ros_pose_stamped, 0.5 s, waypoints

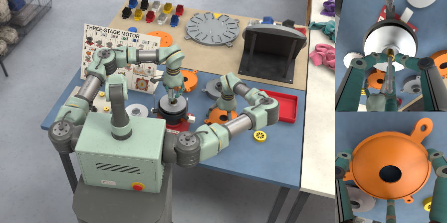R 512 -366 830, 0 0 -100, -14 -99 0, 137, tips 0 -79 147, 66 36 147, -66 37 147. L 478 -117 984, 0 0 -100, 62 79 0, 18, tips 0 17 146, 14 -8 146, -15 -9 146. Base. Camera -742 -261 2211, 67 9 -74, 13 -99 0
right_pose: {position: {x: 0.5116, y: -0.3660, z: 0.8304}, orientation: {x: -0.997, y: 0.071, z: 0.000, w: 0.000}}
right_gripper: {position: 0.1371}
right_thumb: {thumb_x: 0.0000, thumb_y: -0.0788, thumb_z: 0.1467}
right_index: {index_x: 0.0657, index_y: 0.0362, index_z: 0.1474}
right_middle: {middle_x: -0.0660, middle_y: 0.0373, middle_z: 0.1473}
left_pose: {position: {x: 0.4779, y: -0.1171, z: 0.9841}, orientation: {x: -0.327, y: -0.945, z: -0.002, w: 0.000}}
left_gripper: {position: 0.0177}
left_thumb: {thumb_x: 0.0000, thumb_y: 0.0168, thumb_z: 0.1459}
left_index: {index_x: 0.0144, index_y: -0.0083, index_z: 0.1464}
left_middle: {middle_x: -0.0145, middle_y: -0.0091, middle_z: 0.1463}
base: {forward: 0.0000, left: 0.0000, turn_left: 0.000}

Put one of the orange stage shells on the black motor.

right_pose: {position: {x: 0.5113, y: -0.3664, z: 0.9411}, orientation: {x: -0.997, y: 0.071, z: 0.000, w: 0.001}}
right_gripper: {position: 0.1223}
right_thumb: {thumb_x: 0.0000, thumb_y: -0.0430, thumb_z: 0.1507}
right_index: {index_x: 0.0116, index_y: 0.0084, index_z: 0.1434}
right_middle: {middle_x: -0.0122, middle_y: 0.0071, middle_z: 0.1443}
left_pose: {position: {x: 0.4716, y: -0.0618, z: 1.0779}, orientation: {x: -0.328, y: -0.945, z: -0.002, w: 0.000}}
left_gripper: {position: 0.0352}
left_thumb: {thumb_x: 0.0000, thumb_y: 0.0248, thumb_z: 0.1459}
left_index: {index_x: 0.0224, index_y: -0.0133, index_z: 0.1464}
left_middle: {middle_x: -0.0222, middle_y: -0.0131, middle_z: 0.1463}
base: {forward: 0.0000, left: -0.0002, turn_left: 0.000}
